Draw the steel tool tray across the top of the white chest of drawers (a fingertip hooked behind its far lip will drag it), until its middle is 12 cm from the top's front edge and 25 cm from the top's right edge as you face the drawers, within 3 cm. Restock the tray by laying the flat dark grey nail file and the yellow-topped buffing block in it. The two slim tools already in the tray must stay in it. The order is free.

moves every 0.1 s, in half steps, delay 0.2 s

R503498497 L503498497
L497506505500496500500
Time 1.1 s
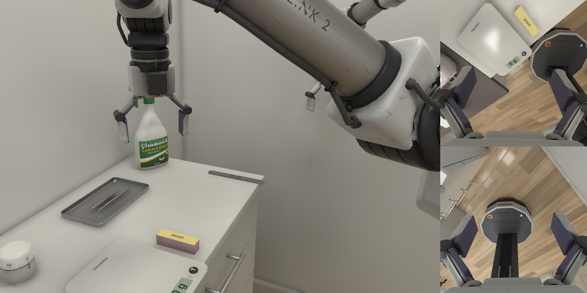C522 R578575518500600500593500537096e614483458 L469557410500600500593500538096e477475336

L487518519501490502474
L474538540501480502500
R503500500 L460558561504472502500
L447572577505464503500
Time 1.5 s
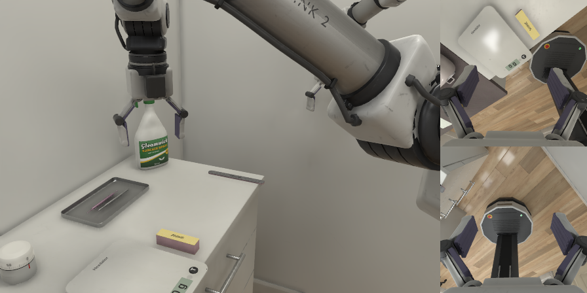C522 R578575518500600500593500537096e614483458 L467560413500600500591500541082e477474339

L441580585505460503500
L438584587504458505500
L438586587505458506500
L438584587506458508500
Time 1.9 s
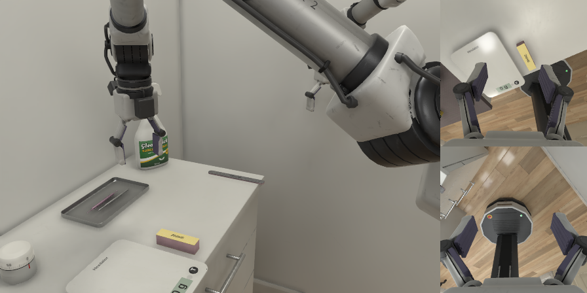C522 R578575518500600500593500538096e614483458 L457575428499600501578500562070e478473362

L439584589508456506500
L441580585505458506500
L444576579505462506500
L455562565505470506500
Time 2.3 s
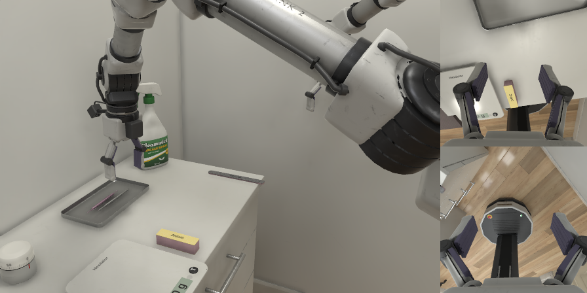C522 R578575518500600500593500538096e614482458 L444592445495600503557501582070e480484389

L471544546504478505500
L485522526504486505500
L495506510
hold
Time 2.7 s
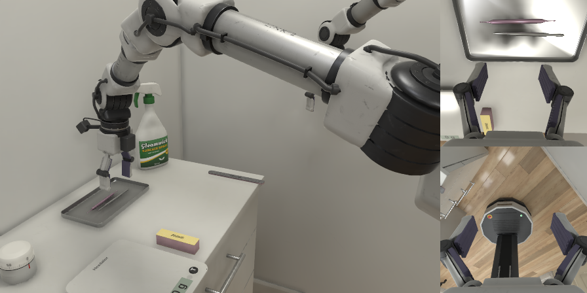C522 R578575519500600500593500537096e614482458 L436604457493600502541501591070e482502405

hold
hold
hold
hold
L505496496
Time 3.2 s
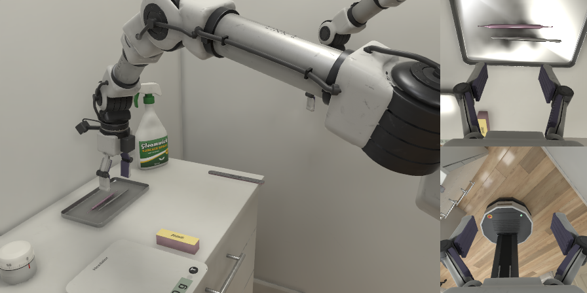C522 R578575518500600500593500537096e614482458 L435604457491600503539500592070e483504407

L505494496
hold
hold
hold
L487500503502500506500
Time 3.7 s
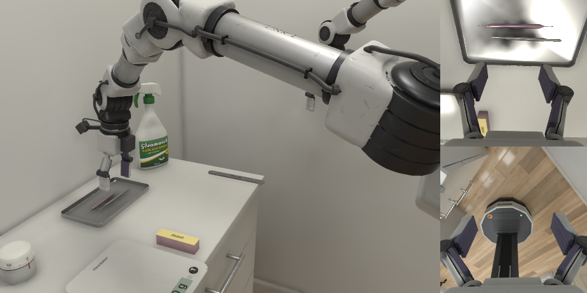C522 R578575518500600500593500537096e614482458 L435604457491600503539500592070e483503406

L467504510506500513500
L439512518511500522500
L417516526514500532500
L399520533518500540500
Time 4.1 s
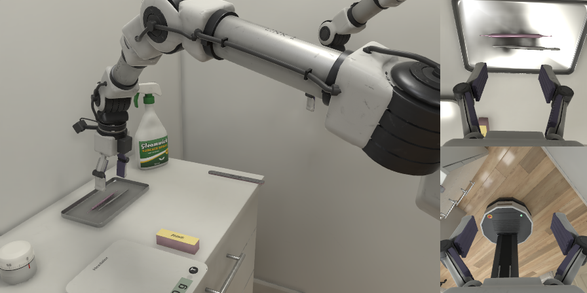C522 R578575518500600500593500538096e614482458 L431605459486599506539500592070e482505407

L394524535519500544500
L414536529516500537500
L442548518512500527500
L474550509507500515500
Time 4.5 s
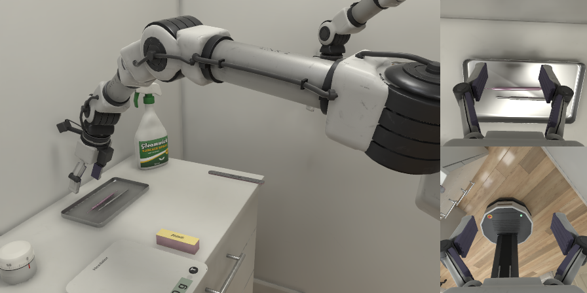C522 R578575518500600500593500538096e614482458 L411610465463591516539500592070e481517409

L493540501
L512520495
L523504491
L536496490500500500500
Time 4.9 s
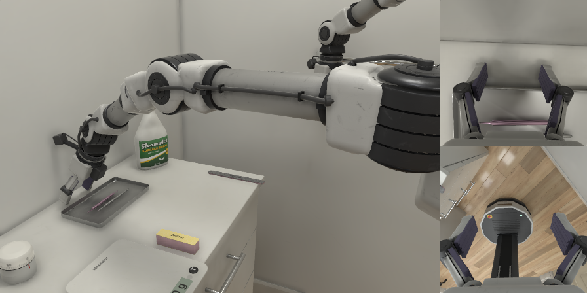C522 R578575518500600500593500538096e614482458 L405619467455587519539500592070e482532410

L543496492498500494500
L560498493495500488500
L573498493494500487500
L584498494493500485500
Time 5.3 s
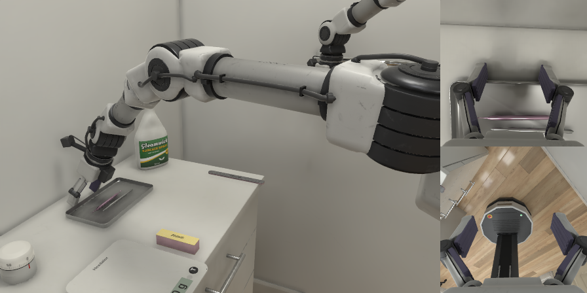C522 R578575518500600500593500537096e614482458 L412620466457588519539499592070e482526411

L589498493491500484500
L590498492492500481500
L593498492492500481500
L590498492492500481500
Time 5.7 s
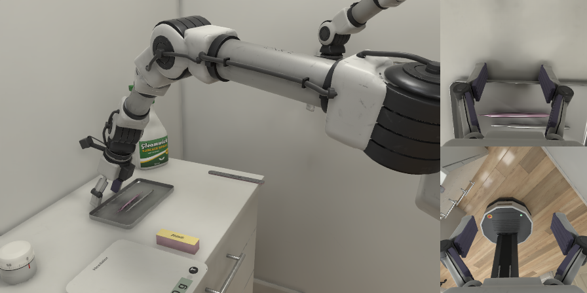C522 R578575518500600500593500537096e614482458 L427620465466593515539500592070e485517413

L590498492492500481500
L591498493493500482500
L591498493493500482500
L586498493493500482500
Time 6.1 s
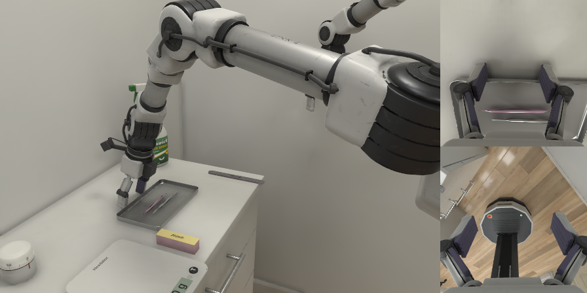C522 R578575518500600500593500538096e614482458 L444620464478597510539500592070e488510415

L577498492493500482500
L561498495494500487500
L544498496497500490500
L524498498498500494500
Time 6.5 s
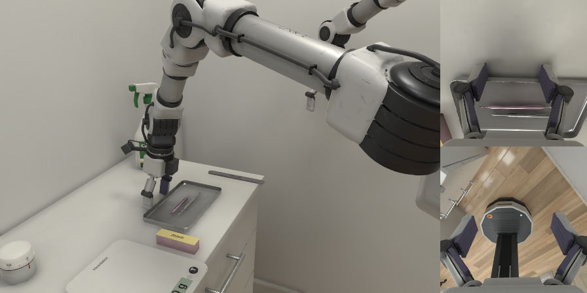C522 R578575518500600500593500537096e614482458 L460620463488599505539500592070e493505417

hold
hold
hold
L497480500
L498460504
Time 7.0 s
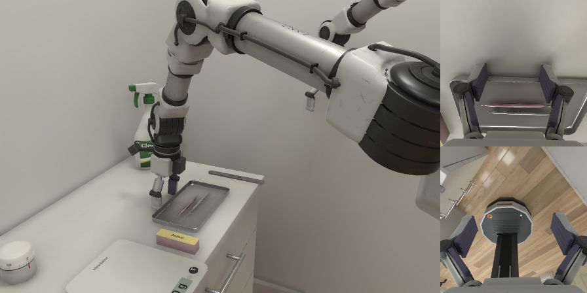C522 R578575518500600500593500538096e614482458 L464620463491600504539500592070e494504419

L517440514
L549438524499500498467
L583456539497500497500
L609480551499500496500
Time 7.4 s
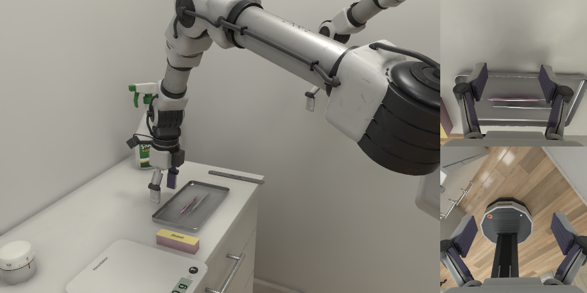C522 R578575518500600500593500537096e614482458 L464614464491600504539500592070e495499417

L623498558498500494500
L627500560498500494500
L627500560498500494500
L626498558499500493500
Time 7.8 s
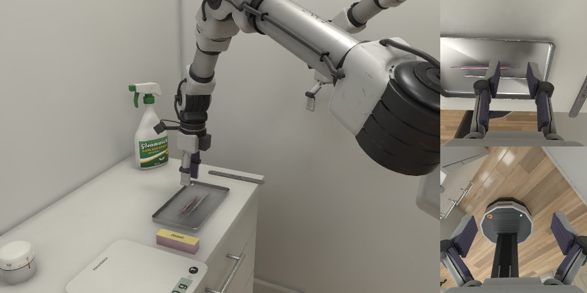C522 R578575518500600500593500537096e614483458 L483609474493600503539500592037e509494425

L626498558499500493500
L623502558499500493500
L614518553499500493500
L596534545
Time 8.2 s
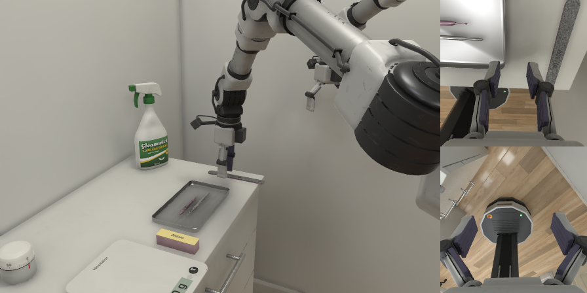C522 R578575518500600500593500538096e614482458 L507609486496600501539501592037e527496434

L564542529
L534540516
L512526505
hold
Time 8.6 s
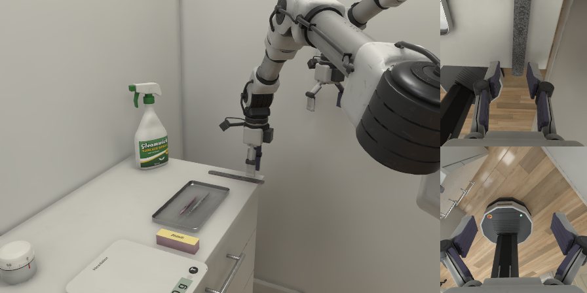C522 R579575519500600500593500537096e614482458 L525614495499600500539501592037e540504440

hold
hold
L500500497
L498502494499500498500
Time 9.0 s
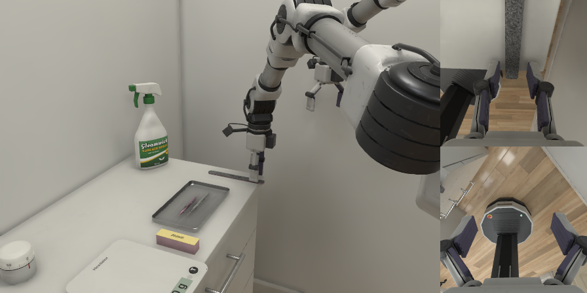C522 R578575518500600500593500537096e614482458 L527618496500600500539500592037e540507440

L498506494
L499508496
L500510497
L500510497
